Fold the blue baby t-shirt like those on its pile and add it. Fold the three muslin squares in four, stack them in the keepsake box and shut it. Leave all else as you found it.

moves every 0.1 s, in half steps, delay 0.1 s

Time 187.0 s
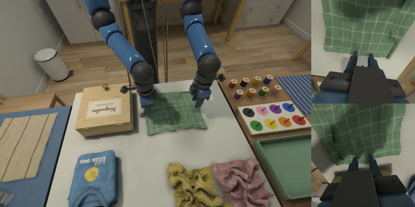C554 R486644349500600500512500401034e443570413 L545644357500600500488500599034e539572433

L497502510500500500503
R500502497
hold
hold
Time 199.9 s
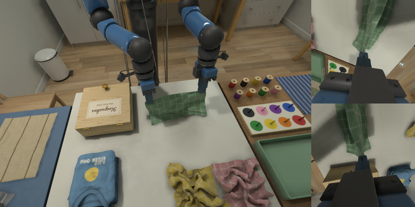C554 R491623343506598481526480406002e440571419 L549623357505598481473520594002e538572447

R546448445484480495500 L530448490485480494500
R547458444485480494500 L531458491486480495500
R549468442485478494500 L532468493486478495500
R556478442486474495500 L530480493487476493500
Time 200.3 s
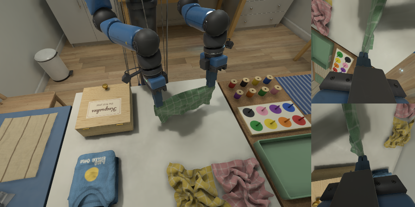C554 R501613331514595472539468414002e446569412 L556612355513595472460531586002e538572450

R565484440488472494500 L528486494488472491500
R571488438488470491500 L529490495490470493500
R572492440490470490500 L531492494490470493500
R564494446491470492500 L526494495490470493500
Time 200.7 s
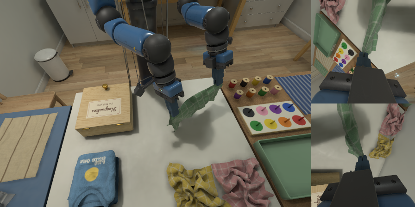C554 R516609317525591468555459427002e453565402 L562609354525591467445541573002e537572451

R553494457490472493500 L520496497490472493500
R529496478494482495500 L512498499494482495500
R508498494 L503498500
hold
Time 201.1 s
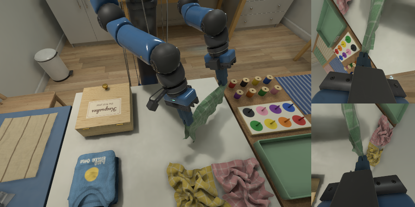C554 R525609310534588468564453439002e458559394 L566609353534588467435547560002e538572451

hold
hold
hold
R501502502
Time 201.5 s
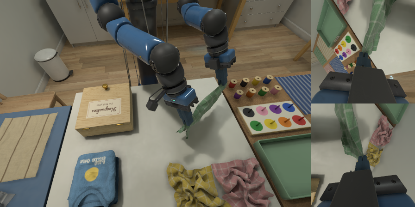C554 R525608310535588468564453439002e458559394 L566608353534588467436547560002e538572451

hold
hold
hold
hold
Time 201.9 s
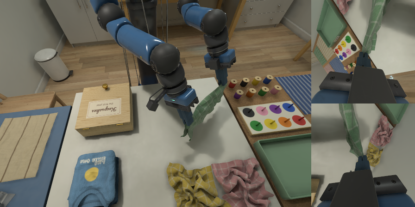C554 R525609310535588468564453439002e458559394 L566609353534588467436547560002e538572451

hold
hold
hold
hold
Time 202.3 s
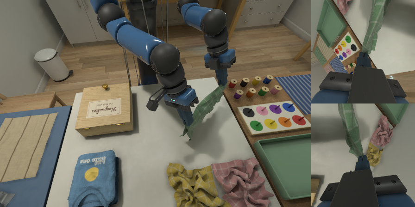C554 R525609310535588468564453439002e458559394 L566609353534588467436547560002e538572451

hold
hold
hold
hold
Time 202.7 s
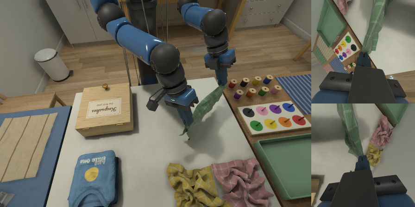C554 R525609310535588468564453439002e458559394 L566609353534588467436547560002e538572451

hold
hold
hold
hold
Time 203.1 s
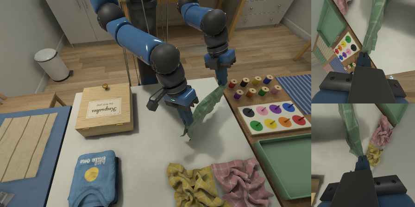C554 R525609310535588468564453439002e458559394 L566609353534588467436547560002e538572451

hold
hold
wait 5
R510524500 L510524503
R520548503499500498500 L518548504
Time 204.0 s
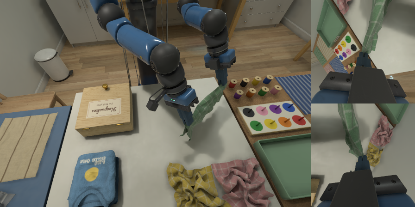C554 R525609310535588468564453439002e458559394 L566609353534588467436547560002e538572451

R521554504 L521554504499500498500
R515546503496500498500 L516548505
R503532508 L504534509499500498500
R489518516499500498500 L488518514
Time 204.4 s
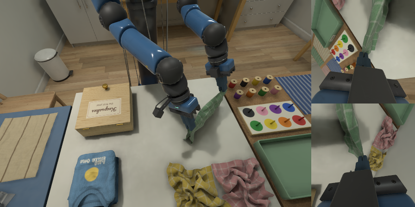C554 R529621311535587467564451440002e460558393 L570620354535588467436548560002e537572453

R477508523 L476508521498500497500
R467508530499500498500 L469506529
R466508534 L466508534
R466510534499500498500 L466510534
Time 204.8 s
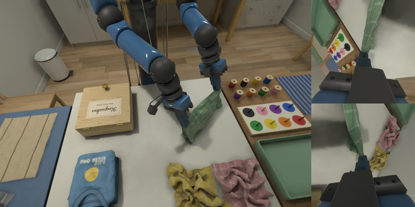C554 R525623315536587466563450440002e456562399 L566622358536587466437550560002e537571458

R466516531 L467516533
R466524531 L466522531
R464528532 L463528534
R461532535 L462532536
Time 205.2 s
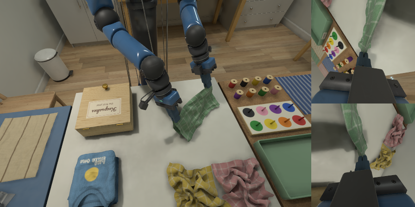C554 R516627323537586466563450440002e449567407 L557627367536587466437550559002e539570466

R461538538 L461538538
R459540539 L461540538
R461538538 L461538538498500501500
R464538535 L462538536
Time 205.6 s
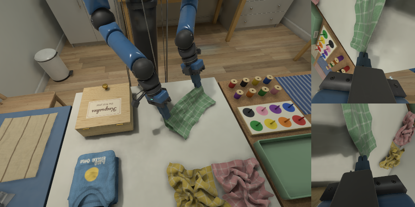C554 R508635331537586466563450441002e442570415 L548635375536587466437550559002e544568471

R467536533 L466536534500500500500
R467530530 L469530529
R471526527 L471526527500500500500
R472524526 L472524526
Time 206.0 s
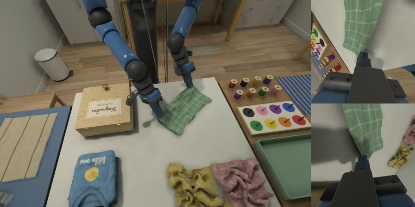C554 R500643338537586466563450441002e437572423 L541642382536586465437550559002e550567472

R474522525499500498500 L474524525500500500500
R477520523 L477520523499500498500
R479518519 L482516519
R485514514499498498500 L484512515
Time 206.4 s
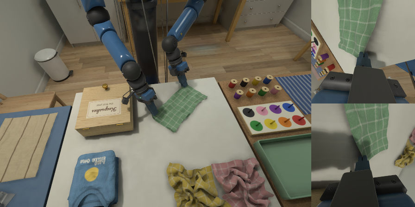C554 R495647343537586465562449441002e433572428 L535647387537586464437552558002e555567470

R492508509 L490506507
L497502502
hold
hold
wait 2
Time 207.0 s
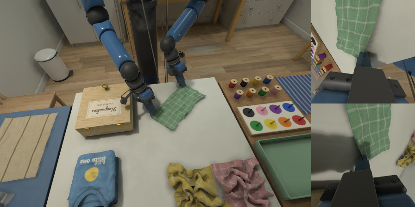C554 R493649345538586465562448441002e432572430 L534648388537586465437551559002e556567468

R500500500500500500512 L500500500500500500512
hold
hold
hold
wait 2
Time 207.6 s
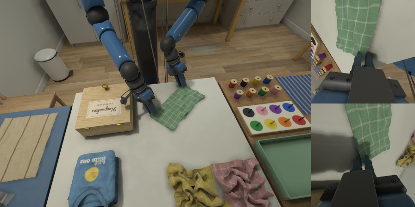C554 R493649345538586465562448441014e432572430 L534649388537586465437551559014e556567468

R497498502 L498498501
R494494505 L494494505
R492488509 L490490510
R490484510 L489484511
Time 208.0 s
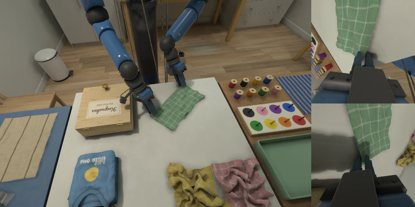C554 R492648345538586465562448441014e432572431 L533648389537586465437551559014e557567468

R492474509 L492472509
R494458505 L495458504
R497448502 L498450501
R498446501 L498446501
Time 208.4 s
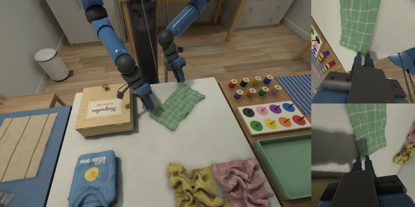C554 R491641347538586465562448441014e430572435 L531640391537586465437551559014e559566469

R501458502 L498458501
R501480502 L500480500
R500496500
hold
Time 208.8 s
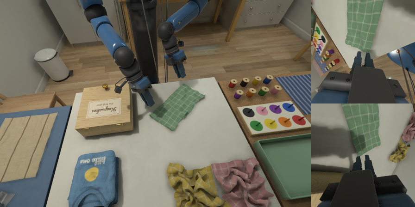C554 R491634347538586465562448441014e429572436 L531633391537586465437551559014e561566470

hold
R500496500 L500494500
R500482500e500482500 L500482500e500482500
R500464500e500464500 L500466500e500464500
R500456500e500456500 L500456500e500456500
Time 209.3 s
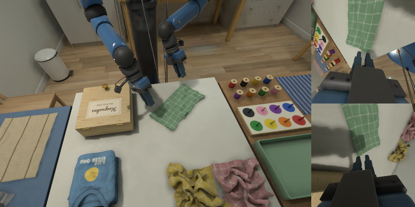C554 R490632347538586465562448441014e428571436 L531632391537586465437551559014e561564470

R500458500e500458500 L500456500e502458499
R500464500e500458500 L500464500e502460499
R500478500e500472500 L500480500e500474497
hold
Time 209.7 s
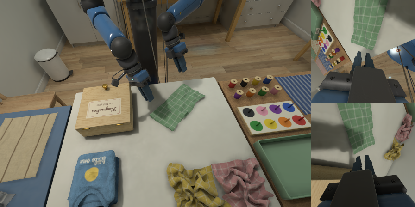C554 R490623347538586465562448441014e429561436 L531622391537586465437551559014e561555470

hold
hold
hold
R492496506503516498503 L501500492504512499503
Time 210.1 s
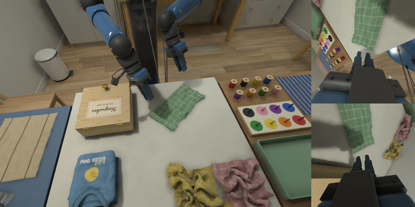C554 R491622347538586465562448441014e429560436 L531622391537586465437551559014e561554470

R483494511508530494505 L504502482510522500504
R477492513511534494500 L506504478513526500500
R474488512511534494506 L508504474513526500500
R473488513510532493500 L507506470513526500500
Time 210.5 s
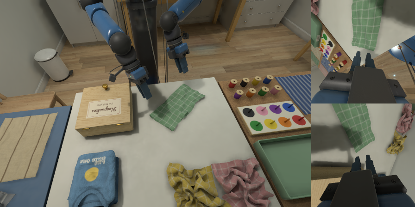C554 R487621349535586463549450429019e427560439 L532622388533588465446547570018e557554472

R473488513510532493500 L507506470513526500505
R471488515509534496500 L509506468513528500500
R471488515509534496504 L507506467514528499500
R468490517510534493500 L507506467513526497500
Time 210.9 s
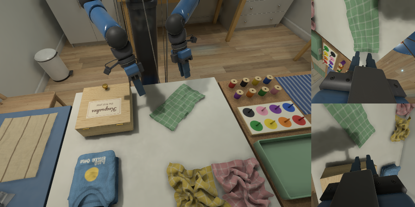C554 R481618352529587461527454416021e424559444 L534624381525591469461539583023e550556472

R467488516510534493500 L507506467512526499504
R465490517511534494500 L509506468513526500500
R468492517511532494505 L507506470513526500500
R468494517510532493500 L505508471513528500500
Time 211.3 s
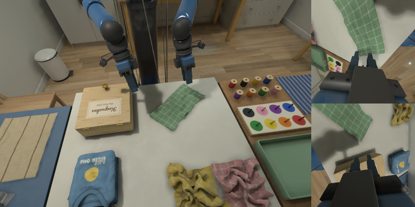C554 R474616356524589461501460409025e422558449 L536625373520594473479531593027e544558465

R468494514508534494500 L504508472513526500503
R468498517507534492500 L505508476513526500500
R468500517503532488505 L501508479510526503500
R466502518502532486500 L500508480508524504500
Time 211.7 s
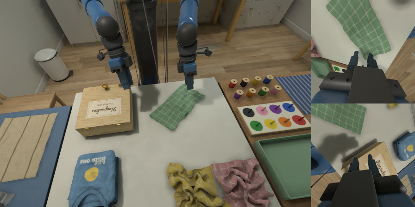C554 R467615359519590461476466409030e420557454 L537627367515597479499521598030e540559458

R463504518499534486500 L500508480508522504500
R462506519499534486500 L500510480508522504500
R460506520499534486505 L499512478508524504503
R462506519499534486500 L499512478508524504500
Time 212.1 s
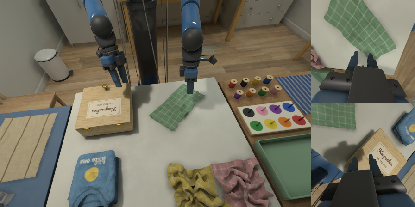C554 R459616363519588457450471418035e419554463 L537630363508598483516515598030e539560451

R462508519499534486500 L499510478508522504500
R460508520499534486500 L497510480508522504500
R460510520499534486505 L497512482511524504500
R462510519499534486500 L497512482509524506500
